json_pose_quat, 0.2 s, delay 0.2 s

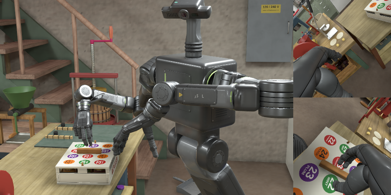R 228 -422 137, -12 6 -99, 61 79 -3, 37, tips 15 21 125, 24 73 125, 6 73 125, -10 40 66, -21 39 60. L 350 152 290, 0 0 -100, -57 82 0, 96, tips 15 12 123, 21 -106 124, 4 -106 125, -13 -107 122, -28 -104 102. Base. Camera 989 1136 740, -55 -80 -23, -82 57 -2
{"right": {"position": [0.228, -0.422, 0.137], "rotation": [0.066, -0.325, -0.943, -0.007], "gripper": 0.037, "thumb": [0.015, 0.021, 0.125], "index": [0.024, 0.073, 0.125], "middle": [0.006, 0.073, 0.125], "ring": [-0.010, 0.040, 0.066], "little": [-0.021, 0.039, 0.060]}, "left": {"position": [0.350, 0.152, 0.290], "rotation": [0.003, 0.299, -0.954, 0.001], "gripper": 0.096, "thumb": [0.015, 0.012, 0.123], "index": [0.021, -0.106, 0.124], "middle": [0.004, -0.106, 0.125], "ring": [-0.013, -0.107, 0.122], "little": [-0.028, -0.104, 0.102]}, "base": [0.000, 0.000, 0.000]}

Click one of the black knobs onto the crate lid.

{"right": {"position": [0.226, -0.425, 0.137], "rotation": [0.065, -0.325, -0.943, -0.009], "little": [-0.021, 0.038, 0.059]}, "left": {"position": [0.346, 0.149, 0.292], "rotation": [0.000, 0.299, -0.954, 0.000]}, "base": [-0.059, -0.056, 0.031]}
